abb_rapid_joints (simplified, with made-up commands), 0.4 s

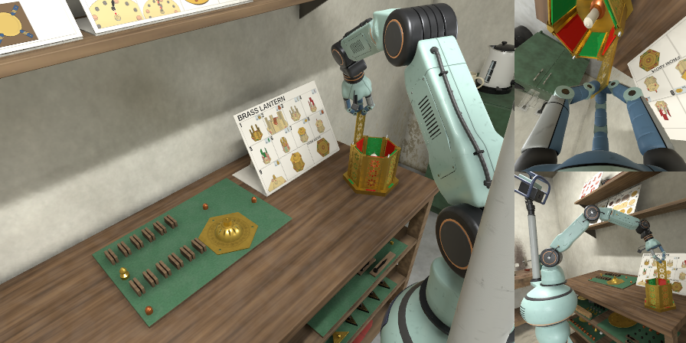R joints 34 40 72 -24 51 -22, 502 -451 1058, 0 -44 -90, 100 2 -1, 0, tips 0 -8 146, 5 4 146, -5 4 146. Torso joints 312. Base. Camera -62 533 1587, 61 -55 -57, -69 -72 -5
MoveAbsJ [34.3,40.2,71.8,-24.0,51.3,-22.3], v10, fine, tool0;
g_MoveTo 0.0;
Set_thumb [0.0,-8.2,146.0];
Set_index [5.2,4.1,145.9];
Set_middle [-5.3,4.3,145.8];
Set_torso [312.3];
Set_base [0.0,0.0,0.0];

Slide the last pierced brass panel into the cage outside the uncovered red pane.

MoveAbsJ [34.0,43.9,74.2,-26.2,45.8,-18.4], v150, fine, tool0;
g_MoveTo 20.6;
Set_thumb [0.0,12.4,133.3];
Set_index [-18.2,-10.9,125.5];
Set_middle [18.6,-10.6,126.2];
Set_base [0.1,-0.1,0.0];
